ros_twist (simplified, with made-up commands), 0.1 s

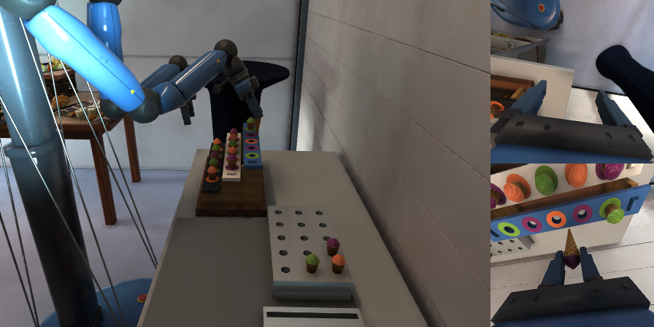R 565 148 269, 48 -1 -88, 0 100 -1, 31. L 283 442 147, 15 1 -99, 0 100 1, 94. Base. Camera 531 -1005 638, 0 90 -44, 100 1 1

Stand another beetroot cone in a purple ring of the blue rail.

right_twist: {linear: {x: -0.057, y: 0.093, z: -0.018}, angular: {x: 0.00, y: 0.00, z: 0.00}}
right_gripper: {position: 0.030}
left_twist: {linear: {x: 0.000, y: 0.000, z: 0.000}, angular: {x: 0.00, y: 0.00, z: 0.00}}
left_gripper: {position: 0.094}
cmd_vel: {linear: {x: 0.000, y: 0.000}, angular: {z: 0.00}}
